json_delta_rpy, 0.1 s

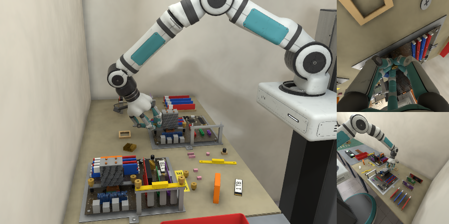R 538 -194 850, -51 -14 -85, -84 -14 52, 17, tips 0 -11 145, 13 -2 146, 15 14 146, -12 15 149, -11 -4 144. Base. Camera 681 845 1332, -18 -91 -38, -98 19 1

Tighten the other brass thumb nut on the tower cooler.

{"arm": {"grip": 0.13, "thumb": {"thumb_x": 0.0, "thumb_y": -1.5, "thumb_z": 0.1}, "index": {"index_x": 2.3, "index_y": -1.2, "index_z": 0.2}, "middle": {"middle_x": 1.3, "middle_y": 1.4, "middle_z": 0.2}, "ring": {"ring_x": -0.7, "ring_y": 1.0, "ring_z": 0.0}, "little": {"little_x": -1.1, "little_y": -0.6, "little_z": 0.0}}}
